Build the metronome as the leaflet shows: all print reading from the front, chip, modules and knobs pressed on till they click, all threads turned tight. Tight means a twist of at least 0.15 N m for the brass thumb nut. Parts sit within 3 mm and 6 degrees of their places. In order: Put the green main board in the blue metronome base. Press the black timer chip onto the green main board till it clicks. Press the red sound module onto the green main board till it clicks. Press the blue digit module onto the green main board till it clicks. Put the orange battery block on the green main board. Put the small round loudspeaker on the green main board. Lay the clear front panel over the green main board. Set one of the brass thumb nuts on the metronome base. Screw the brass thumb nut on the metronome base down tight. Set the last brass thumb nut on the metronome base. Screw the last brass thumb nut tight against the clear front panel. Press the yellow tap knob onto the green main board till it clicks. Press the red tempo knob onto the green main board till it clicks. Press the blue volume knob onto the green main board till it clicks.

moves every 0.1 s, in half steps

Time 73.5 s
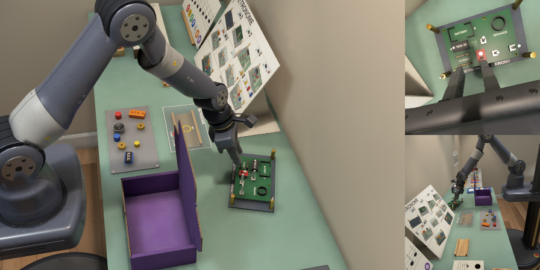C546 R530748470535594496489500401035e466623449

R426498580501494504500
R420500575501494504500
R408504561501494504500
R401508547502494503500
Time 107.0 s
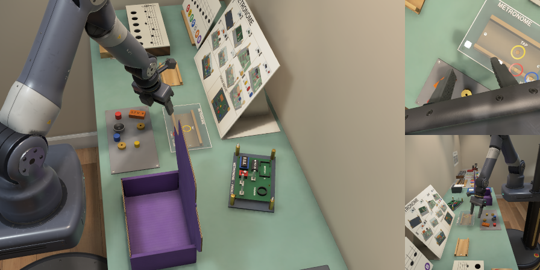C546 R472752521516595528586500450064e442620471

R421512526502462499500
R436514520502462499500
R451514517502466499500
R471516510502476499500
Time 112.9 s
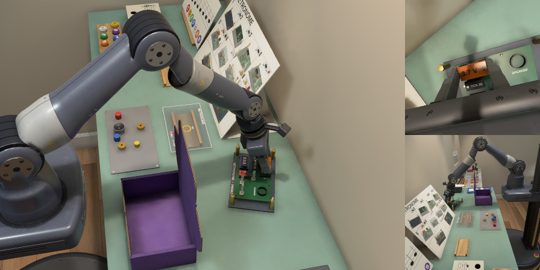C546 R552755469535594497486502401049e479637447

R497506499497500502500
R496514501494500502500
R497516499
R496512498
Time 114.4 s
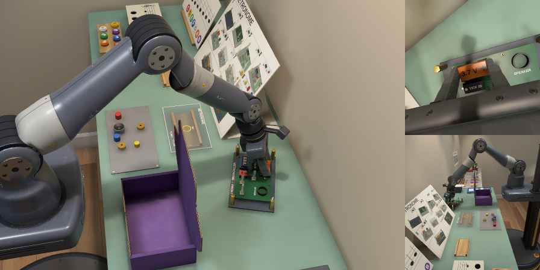C546 R552759469534594495486500401049e480640448

hold
R502524499
R501516497
R499506498
R499498498
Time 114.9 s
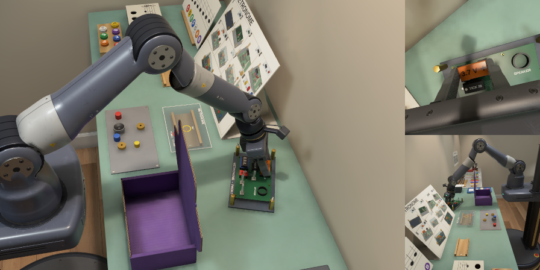C546 R552759469534594495486500401049e480640448

R497494499
hold
R499494498
hold
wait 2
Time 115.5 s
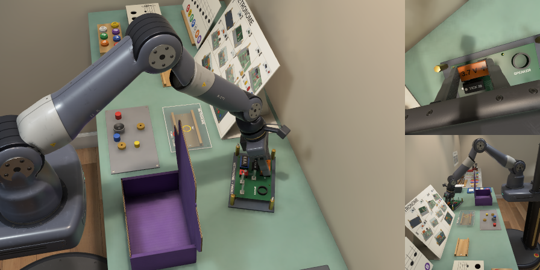C546 R552758469534594494486499401049e480640448

hold
R496496498
hold
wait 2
R497500499
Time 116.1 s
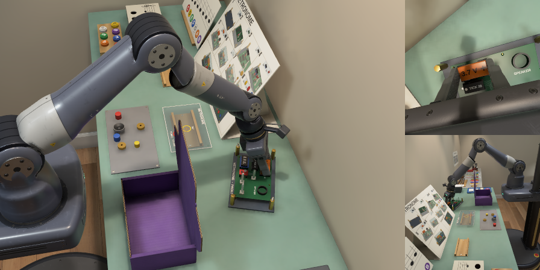C546 R552758469534594494486499401049e480639448

R497504499
hold
R499500498500500500510
R499498498500500500506
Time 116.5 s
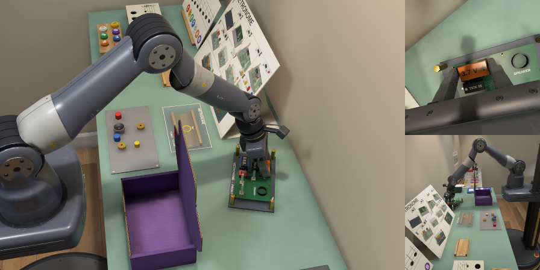C546 R552758469534594494486499401058e480640449

hold
hold
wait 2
R498482497
R496464498500498500500
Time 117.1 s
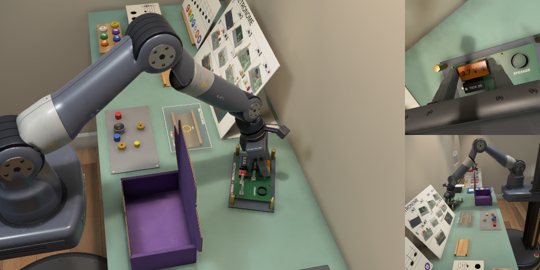C546 R552757469534594494486499401055e480639448

R485460503500488500500
R472468512499476503500
R458474524499470503500
R445480536498466501495
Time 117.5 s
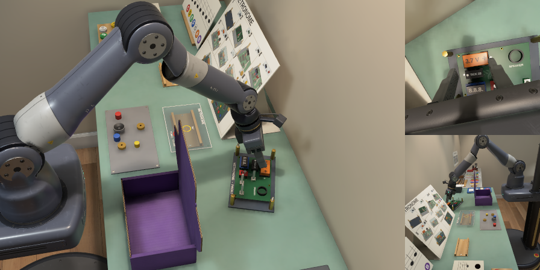C546 R547750472533594499501499400055e475632447

R429488544497464502500
R418492550498464504500
R412494551498464504500
R407496552499466503500
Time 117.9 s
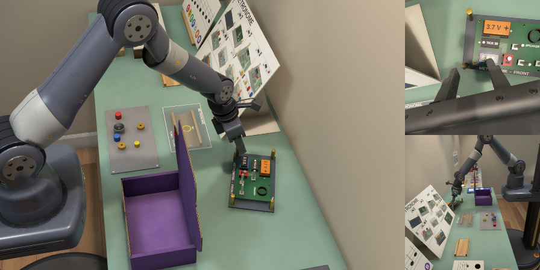C546 R530748482531595506528497404050e467625451

R403500550499468503500
R403502545498470504500
R400504542498472504500
R401506539499472503500
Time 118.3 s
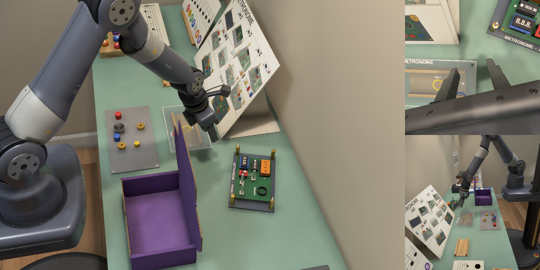C546 R509749492527596511549497413050e458620457

R400506535499472503500
R398508532499472503500
R397508530499472503500
R397510527499472503500
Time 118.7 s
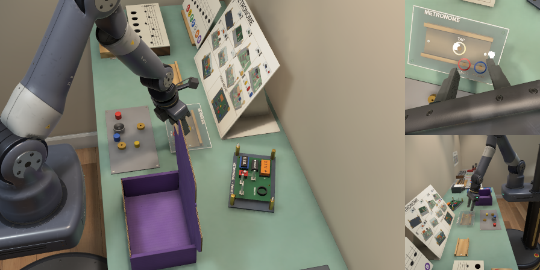C546 R487750499523596516566497425050e449617462

R395512524499472503500
R394512522498472504500
R395514524498470504500
R395516524499468503500
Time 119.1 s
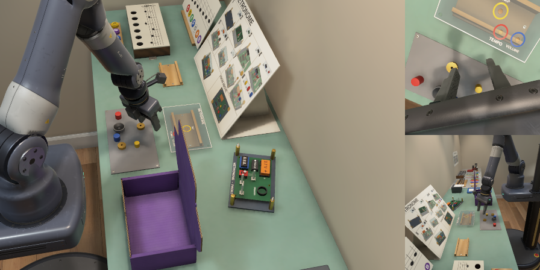C546 R465753504517597519581497441050e440616468

R399518523499468503500
R407518523498468504500
R429514517499474503500
R452510511499482503500
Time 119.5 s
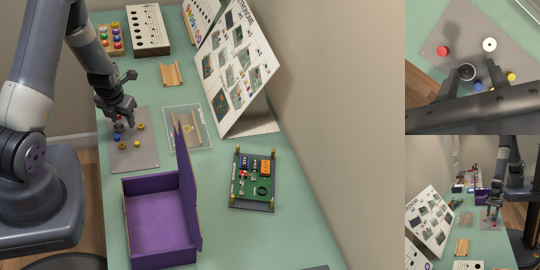C546 R446757509511597521592498461050e431618474

R476504504499490503500
hold
hold
hold
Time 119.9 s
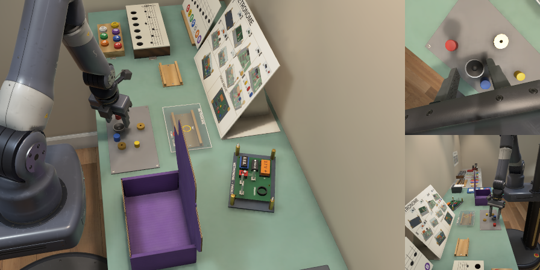C546 R443757510509597521594499465050e430618475

hold
R500500500
R502502499
hold
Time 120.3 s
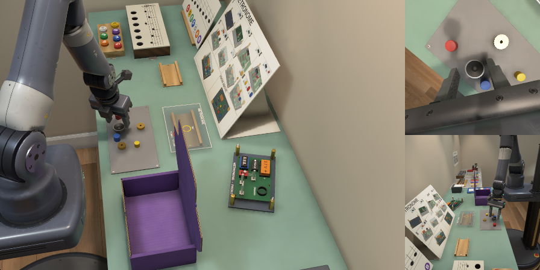C546 R443758510509597521594499465050e430618475

hold
hold
R502506499503500501500
R503514498504502502500
R502518496
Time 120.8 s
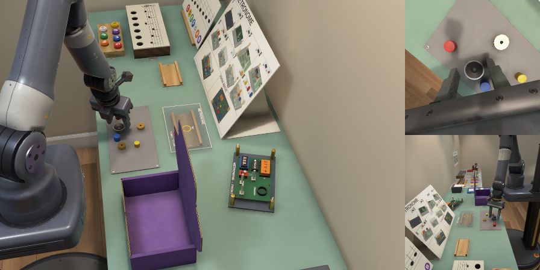C546 R443759510508597522593500464050e431620476

R501518497
R501510497
hold
hold
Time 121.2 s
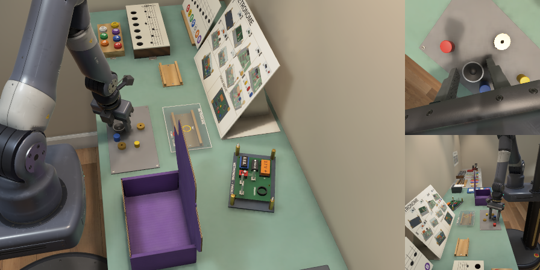C546 R444762510508597522593501464050e432622478

R500500500500500500460
R500500500500500500460
R501498497500500500460
R501498497500500500464
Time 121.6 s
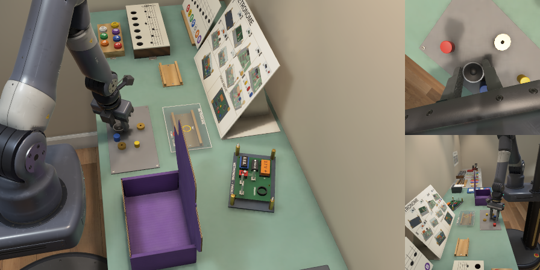C546 R444762510508597522593501464035e432622478

hold
hold
R508480497502506499500
R524460496502512499500
